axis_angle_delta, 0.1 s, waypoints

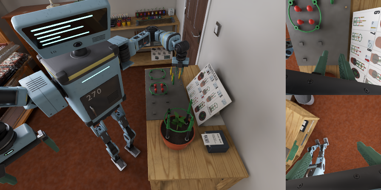R 374 -376 559, 3 0 -100, 0 -100 0, 110. L 267 535 275, 0 0 -100, 86 50 0, 26. Base. Camera 730 -242 973, -53 45 -72, 71 70 -9

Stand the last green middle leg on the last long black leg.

right position: 0.0 0.0 0.0; rotation: -0.04 1.00 0.05 0.5
left position: -1.8 1.7 -1.4; rotation: -0.72 0.68 0.11 0.2
base: 0.0 0.0 0.0
